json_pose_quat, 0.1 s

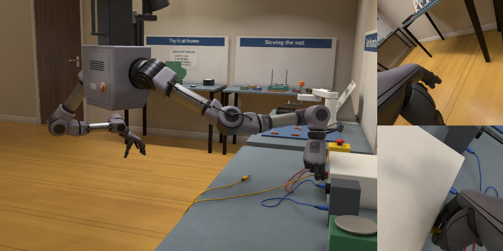R 428 -739 833, 39 13 -91, -80 -45 -41, 7, tips 14 35 124, 21 58 126, 5 56 125, -12 42 56, -28 40 51. L 296 336 688, 0 0 -100, -100 1 0, 96, tips 15 12 123, 26 -105 124, 5 -106 125, -16 -106 122, -40 -102 103. Base. Camera -853 -1519 1301, 62 75 -20, 77 -63 2
{"right": {"position": [0.428, -0.739, 0.833], "rotation": [0.160, -0.840, 0.500, -0.137], "gripper": 0.007, "thumb": [0.014, 0.035, 0.124], "index": [0.021, 0.058, 0.126], "middle": [0.005, 0.056, 0.125], "ring": [-0.012, 0.042, 0.056], "little": [-0.028, 0.040, 0.051]}, "left": {"position": [0.296, 0.336, 0.688], "rotation": [0.000, 0.704, -0.710, 0.000], "gripper": 0.096, "thumb": [0.015, 0.012, 0.123], "index": [0.026, -0.105, 0.124], "middle": [0.005, -0.106, 0.125], "ring": [-0.016, -0.106, 0.122], "little": [-0.040, -0.102, 0.103]}, "base": [0.000, 0.000, 0.000]}

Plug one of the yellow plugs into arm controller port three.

{"right": {"position": [0.435, -0.747, 0.837], "rotation": [0.157, -0.841, 0.498, -0.142], "gripper": 0.000, "thumb": [0.017, 0.054, 0.117], "index": [0.020, 0.047, 0.122], "middle": [0.005, 0.047, 0.120]}, "left": {"position": [0.298, 0.334, 0.688]}}
